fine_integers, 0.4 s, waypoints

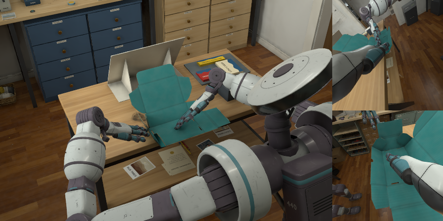R 674 -105 890, -59 8 -80, 41 89 -21, 35, tips 73 128 92, 37 177 120, 7 190 126. L 651 310 949, 0 1 -100, -23 97 1, 36, tips 73 -128 92, 38 -177 119, 6 -190 125. Base. Camera -510 655 2101, 71 -34 -62, -45 -89 -2
67435,-10483,89007,-6218,-24306,986,3539,7258,12771,9162,3743,17739,11978,661,18961,12560,65087,31049,94909,-3623,31175,92,3564,7257,-12774,9168,3807,-17747,11914,561,-19010,12495,0,0,0

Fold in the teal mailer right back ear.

66989,-10497,87896,-6261,-23779,2149,2008,7301,12781,9098,3746,17738,11980,-386,17512,13924,65248,38073,93358,-3979,31857,486,3552,7250,-12775,9170,3746,-17676,11978,676,-19049,12556,0,0,0
